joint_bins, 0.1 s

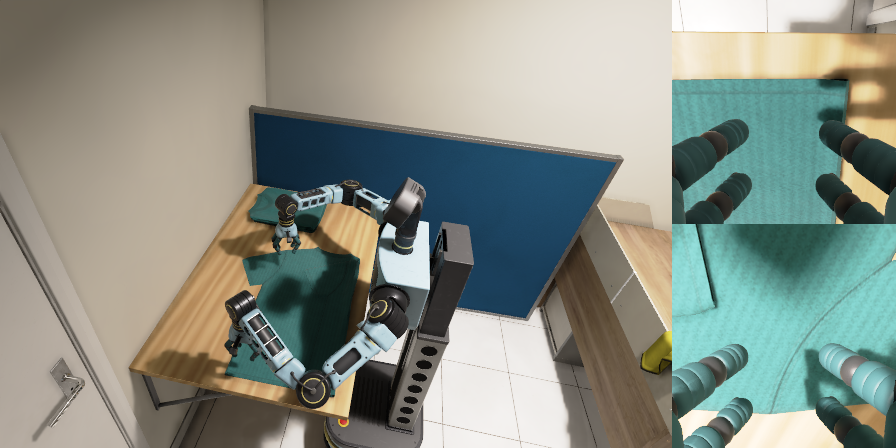R joints 77 49 -73 99 82 -98 25, 491 -215 121, 0 0 -100, 91 41 0, 40, tips 19 -28 131, 19 28 131, -19 28 131, -19 -28 131. L joints 48 45 -34 99 -117 115 33, 489 282 121, 0 0 -100, 100 -2 0, 40, tips 18 28 131, 19 -28 132, -19 -28 131, -19 28 131. Torso joints 634. Base. Camera 166 992 1259, 8 -78 -62, -98 -17 8

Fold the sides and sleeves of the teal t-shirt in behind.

129 124 127 122 127 128 124 92 128 128 128 128 128 128 128 128 128 128 128 128 130 129 124 126 129 125 128 91 128 128 128 128 128 128 128 128 128 128 128 128 127 128 128 128
